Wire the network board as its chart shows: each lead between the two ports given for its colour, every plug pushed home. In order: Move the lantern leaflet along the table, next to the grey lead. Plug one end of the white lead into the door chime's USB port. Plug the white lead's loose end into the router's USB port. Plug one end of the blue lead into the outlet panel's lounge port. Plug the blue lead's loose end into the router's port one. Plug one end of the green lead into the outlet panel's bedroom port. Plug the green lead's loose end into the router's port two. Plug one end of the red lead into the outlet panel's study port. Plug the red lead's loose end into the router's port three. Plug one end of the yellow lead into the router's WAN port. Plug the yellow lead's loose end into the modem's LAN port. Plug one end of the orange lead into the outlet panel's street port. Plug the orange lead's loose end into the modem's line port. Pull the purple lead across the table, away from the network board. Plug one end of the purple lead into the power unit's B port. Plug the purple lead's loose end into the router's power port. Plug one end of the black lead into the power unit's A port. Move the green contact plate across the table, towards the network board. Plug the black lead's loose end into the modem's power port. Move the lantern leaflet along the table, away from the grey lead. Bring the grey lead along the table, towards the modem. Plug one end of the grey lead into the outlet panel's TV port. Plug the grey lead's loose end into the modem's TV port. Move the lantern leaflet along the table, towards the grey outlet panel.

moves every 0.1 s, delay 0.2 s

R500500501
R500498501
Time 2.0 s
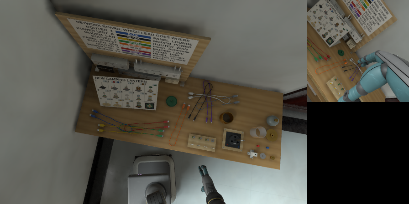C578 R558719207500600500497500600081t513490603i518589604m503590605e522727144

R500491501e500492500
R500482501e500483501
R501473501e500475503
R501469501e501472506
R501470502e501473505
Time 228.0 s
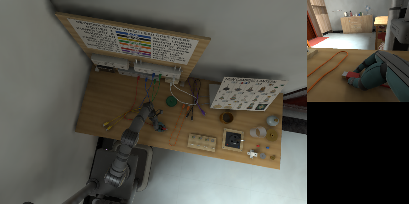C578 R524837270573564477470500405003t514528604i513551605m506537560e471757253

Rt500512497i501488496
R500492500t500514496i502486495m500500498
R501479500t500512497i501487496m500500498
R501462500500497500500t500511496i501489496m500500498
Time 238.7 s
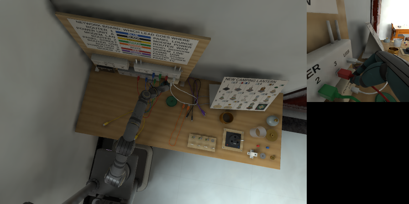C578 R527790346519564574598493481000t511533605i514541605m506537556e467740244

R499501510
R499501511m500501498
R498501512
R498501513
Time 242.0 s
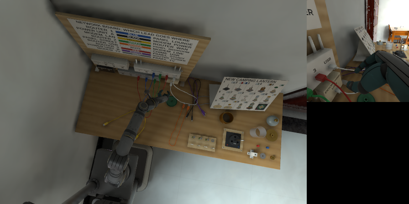C578 R523780325519565574598493481014t513521604i513558605m506536562e461726227

R484501511496477497500
R484503519496476497500
R483503520496475497500
R482503519496475496500
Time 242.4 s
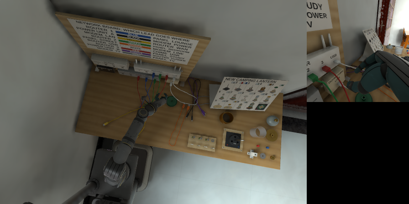C578 R517779322505567574599490502014t513521604i513558605m506536562e458722219

R482504517496475496500
R481505515496476496500
R481506513496476496500
R480506510496476496500
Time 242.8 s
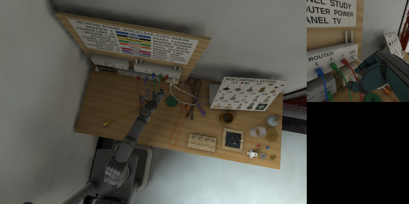C578 R511780328488571570594486531014t513521604i513558605m506536562e460723220

R480507507495475496500e509503503
R480507505495475496500e509503503
R480508502495475496500
R479508500496476496500
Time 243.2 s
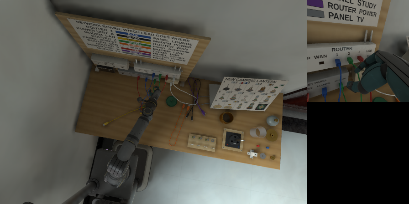C578 R503783331473575560581484556014t513521604i513558605m506536562e462724222

R479509497496476497500
R480509495496476497500
R481509492495475497500
R481510490495475497500
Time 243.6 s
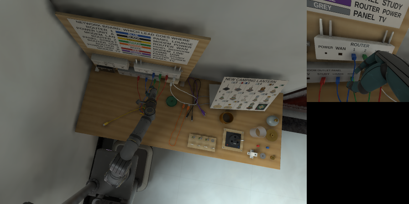C578 R496786330462579547562484577014t513521604i513558605m506536562e465725223

R482510487495475498500
R483510485495475498500
R484510483495475499500
R484509480495475499500
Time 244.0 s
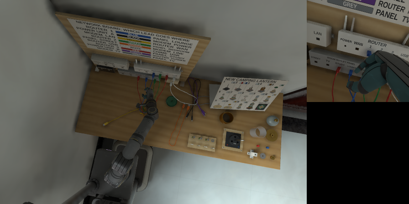C578 R489789326453583530537487592014t513521604i513558605m506536562e467726225

R486508478495476500500
R486508475495476500500
R488508474495475501500
R489507472495475501500
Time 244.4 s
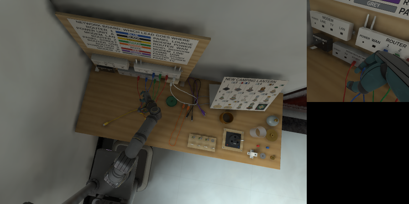C578 R484792319448585512509492599014t513521604i513558605m506536562e469727226

R491507470495475502500
R493505468495475502500
R494504466495475503500
R496502465494476504500
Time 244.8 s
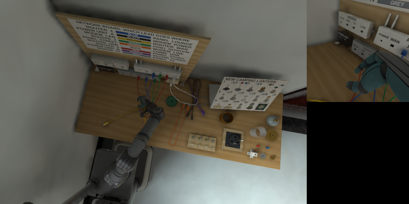C578 R480795309447584492481497598014t513521604i513558605m506536562e472729227

R498500463494476505500
R500499462493476505500
R502498461493476506500
R503496461493477507500
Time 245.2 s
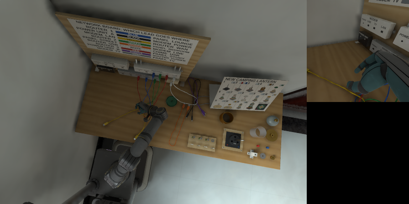C578 R478795296448581472455502589014t513521604i513558605m506536562e474731227

R505494460493477508500
R507494460493477509500
R510501461492478510500
R511512464492480511500
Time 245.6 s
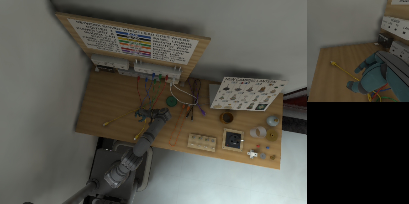C578 R479794283452575453433503574014t513521604i513558605m506536562e477732228

R509533475493485509500
R506552485496491505500
R502562493498496502500
R499560496
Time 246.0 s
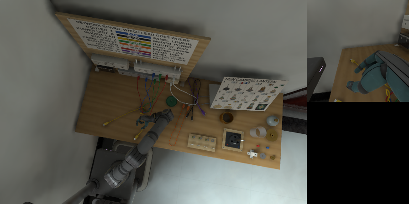C578 R483799271456565438418500558014t513521604i513558605m506536562e481737230

R498542497500499500500
hold
hold
hold
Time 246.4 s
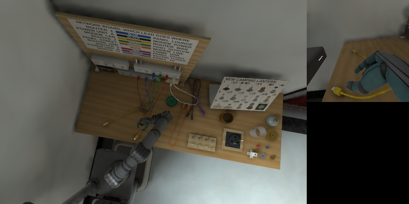C578 R483817269457564436417499556014t513521604i513558605m506536562e486745235

hold
R496511491500503499500t500502500i500499500
R491522481500507500500t500504500i501497500
R487531472500509500500t500501500i500499500
R487533470500510500500t500504499i500496499m500500499
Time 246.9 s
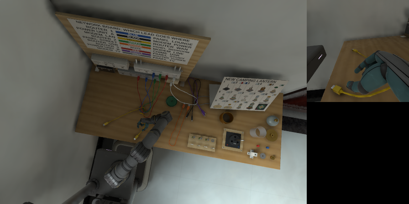C578 R482818269457564436417500556013t513521604i513557605m506536562e487745235

R488532473500509500500t500510497i501490497m500500497
R489531478500508499500t500501500i500499500m499500500
R492526485t500496501i500504501
R495520491i499506502m500500502
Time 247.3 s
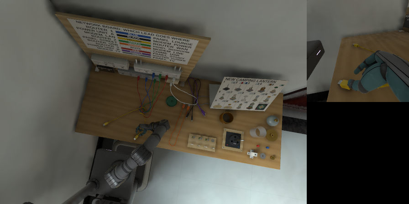C578 R478829260450564441424500565006t513526603i513552604m506536561e488744232

R498512497
R499506499500500500500
hold
hold
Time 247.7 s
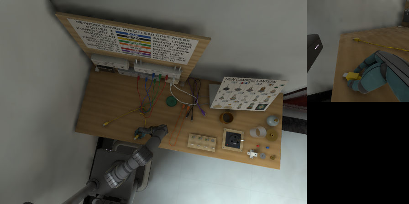C578 R475837256448564444426500568011t513523604i513556605m505536563e490746232

Rt500503500i500497500
Rt499505500i500495500
Ri500495500
Rt500504500i501494500
Rt500501500i501497500
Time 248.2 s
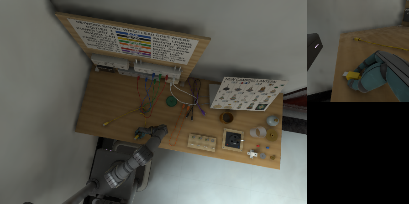C578 R475837256448564444426500568007t513525604i513553606m505536563e490746232

Rt500508498i501490497m500500499
Rt501514495i502485494m500500497
Rt500509497i501490496
Rm500500497
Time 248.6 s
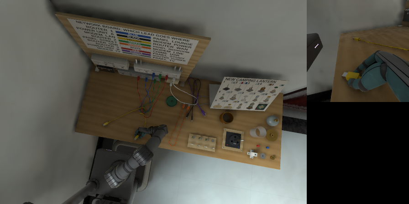C578 R475837256448564444426500568005t513526605i513551606m505536562e490746232

Ri501492497m500500497
hold
hold
R500497500m500500497
R501486501
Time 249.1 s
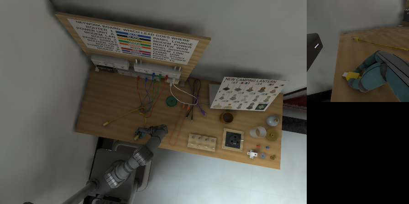C578 R475837256448564444426500568005t513526604i513550605m506537558e490746232

R501471501
R502453502m500500498
R502440503
R503432504t501511497i502489497m500501498
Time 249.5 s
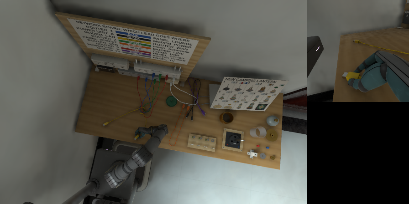C578 R476833256448564444426500568005t513527604i513550605m506537555e489744231

R502429504500501501500t501513496i502487496
R500429504500501500500t502515495i503485494
R497432506500503499500t502517494i503484493
R493450518501508495500t502519493i503482492
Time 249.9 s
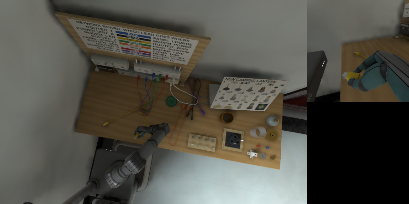C578 R476810257448565444427500568005t513527604i513550605m506538553e481733224

R490472532502514491500
R489494543502518489500i503482492
R490506548502521488500t502517494i503484494
R492511549503522489500t502519493i503482493
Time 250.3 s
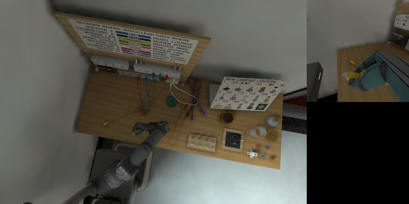C578 R474795264448569450434504575004t513527604i513550605m506538553e472726219

R494512549504523490500i503482492
R495511548504523491500
R496509548504524492500
R497506546504524493500
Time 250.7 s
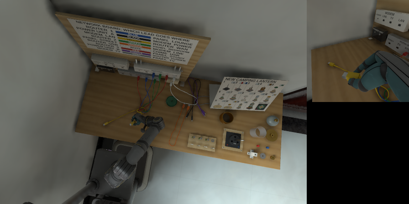C578 R471798280447577465455509589004t513527604i513550605m506538553e469725219

R498504545504525494500
R500503543504525495500
R501502541504525496500
R502500539504525497500
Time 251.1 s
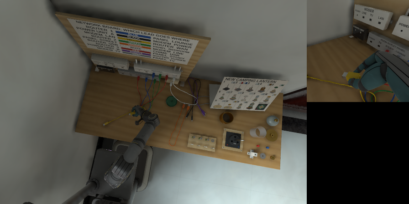C578 R470800296446582483481508598004t513527604i513550605m506538553e467724220

R503499537504525498500
R503497535504525499500
R504497533504525499500
R505496531504525500500
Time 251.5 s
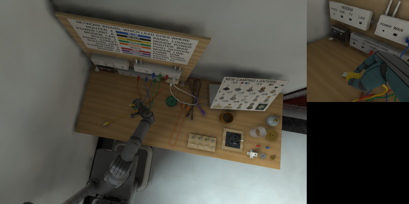C578 R471800309446584501509504600004t513527604i513550605m506538553e465724221

R506496528504525500500
R506495526505525501500
R506494523505525501500
R507494521505525502500
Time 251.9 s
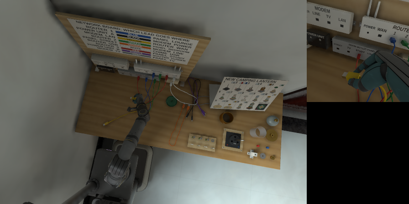C578 R473799320449584520536500593004t513527604i513550605m506538553e463724222

R508493518505525502500
R509493516505524503500
R509493513504524503500
R509493511504524503500t503517494i503485494
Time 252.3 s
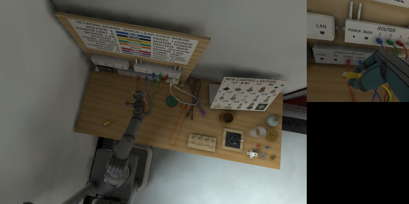C578 R475797328455581538561496579004t513527604i513550605m506538553e461723223

R509494509504524503500t502511497i501491497e480499505
R508493506505524503500t502509498i501493498e476499505
R509493503505524503500t501511497i500490497e477500504
R509493500505524503500t502513496i502488496e482499501
